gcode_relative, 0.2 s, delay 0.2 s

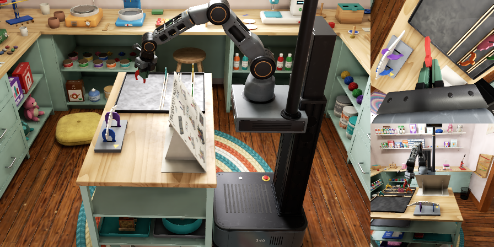R 603 -59 1014, 22 -19 -96, -65 -76 0, 5. Base. Camera 362 1639 1879, 2 -83 -56, -100 -2 -1

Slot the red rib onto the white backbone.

G91 G1 X23.7 Y37.4 Z-1.1 A0.1 B0.0 C6.9 S2.9
